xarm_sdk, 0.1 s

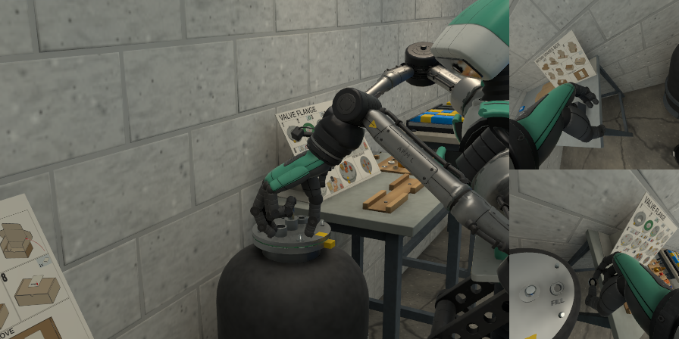R 479 -219 109, 0 0 -100, 65 -76 0, 7, tips 18 31 107, 18 61 108, 6 45 63, -10 43 56, -22 42 50. L 339 401 231, 0 -1 -100, -99 -17 1, 44, tips 15 -17 125, 24 -76 125, 6 -77 125, -10 -40 66, -22 -39 60. Base. Camera 50 1251 567, 37 -89 -26, -93 -37 -3
right.set_servo_cartesian([478.6, -218.8, 108.7, 179.9, 0.0, 40.6])
right.set_gripper_position(59)
right.move_thumb(17.9, 31.4, 106.5)
right.move_index(18.4, 61.1, 108.3)
right.move_middle(6.3, 45.1, 62.7)
right.move_ring(-10.0, 42.7, 56.0)
right.move_little(-21.9, 41.9, 50.4)
left.set_servo_cartesian([339.3, 400.5, 230.8, 179.7, -0.5, -80.2])
left.set_gripper_position(391)
left.move_thumb(15.1, -17.2, 124.5)
left.move_index(23.8, -76.1, 125.4)
left.move_middle(6.4, -76.7, 125.4)
left.move_ring(-9.6, -40.4, 66.4)
left.move_little(-21.7, -39.5, 59.6)
base.move(0.0, 0.0, 0.0)

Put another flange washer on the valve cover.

right.set_servo_cartesian([478.4, -220.1, 108.6, 180.0, -0.1, 40.6])
right.set_gripper_position(0)
right.move_thumb(18.3, 35.2, 105.0)
right.move_index(19.1, 55.8, 106.2)
right.move_middle(6.3, 44.3, 63.2)
right.move_ring(-10.1, 43.0, 55.9)
right.move_little(-21.2, 41.0, 50.8)
left.set_servo_cartesian([339.1, 399.3, 231.3, 179.7, -0.4, -80.2])
left.move_thumb(15.1, -17.3, 124.5)
left.move_ring(-9.6, -40.4, 66.5)
left.move_little(-21.3, -39.5, 58.9)
base.move(1.8, 15.7, 0.7)
